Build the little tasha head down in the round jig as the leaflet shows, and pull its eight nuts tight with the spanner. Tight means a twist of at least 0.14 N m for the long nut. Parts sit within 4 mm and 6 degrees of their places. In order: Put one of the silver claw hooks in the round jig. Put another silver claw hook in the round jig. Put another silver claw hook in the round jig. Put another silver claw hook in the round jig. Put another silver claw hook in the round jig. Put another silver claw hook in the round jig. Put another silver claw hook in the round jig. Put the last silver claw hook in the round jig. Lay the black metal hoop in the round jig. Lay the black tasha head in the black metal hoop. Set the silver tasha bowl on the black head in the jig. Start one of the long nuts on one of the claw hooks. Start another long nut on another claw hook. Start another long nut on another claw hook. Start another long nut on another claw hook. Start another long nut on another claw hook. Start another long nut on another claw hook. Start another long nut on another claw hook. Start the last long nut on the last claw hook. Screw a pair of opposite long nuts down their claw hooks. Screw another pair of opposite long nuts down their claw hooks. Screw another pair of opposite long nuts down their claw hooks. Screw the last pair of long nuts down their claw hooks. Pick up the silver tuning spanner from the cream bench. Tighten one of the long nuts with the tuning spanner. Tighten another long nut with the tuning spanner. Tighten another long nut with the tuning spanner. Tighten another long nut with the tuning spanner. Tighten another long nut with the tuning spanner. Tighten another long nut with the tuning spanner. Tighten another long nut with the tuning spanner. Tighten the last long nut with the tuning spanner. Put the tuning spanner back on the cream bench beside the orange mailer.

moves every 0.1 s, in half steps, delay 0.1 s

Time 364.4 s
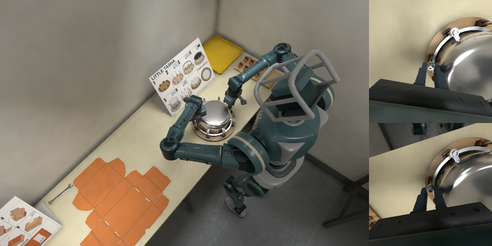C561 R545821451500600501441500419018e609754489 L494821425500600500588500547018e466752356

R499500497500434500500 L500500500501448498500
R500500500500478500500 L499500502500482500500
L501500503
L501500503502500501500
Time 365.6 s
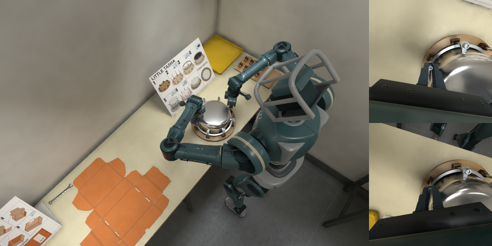C561 R545821451500600500478500403010e609752489 L494821425499600501569500572011e466754356

R500500500501546503500 L500500500499540497500
R499500502501592506500 L500500500499582494500
R499502504501604506500 L501500498500596493500e498490499
R499502504500606507500 L501500498500596493500
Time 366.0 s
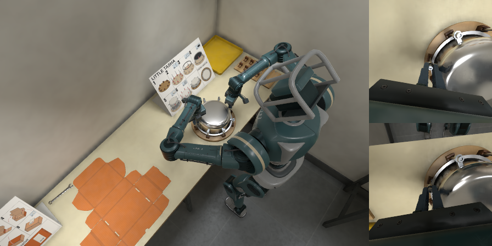C561 R545821451498600501438499421010e610753489 L494821425502600500592498540011e466753355

R499502502498608506500 L501500498501598496500
R499502502498608503500e501510498 L503500499502598497500
R499502502496608502500 L502500501504598498500
R499502502496608502500 L502500501504598498500e499490502
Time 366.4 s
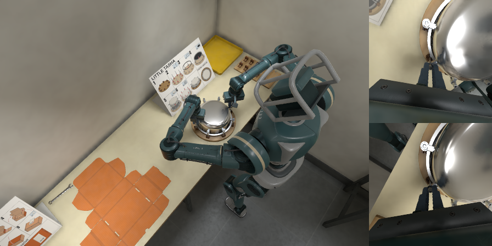C561 R545821451496600502400496492010e611757489 L494821425504600499594496467011e466752356

R499502502498608503500 L502500501504598498500
R497502501498606503500 L502500501504598498500
R496502502497608505500 L503500499504598498500
R498502503497608505500 L501500498504598498500
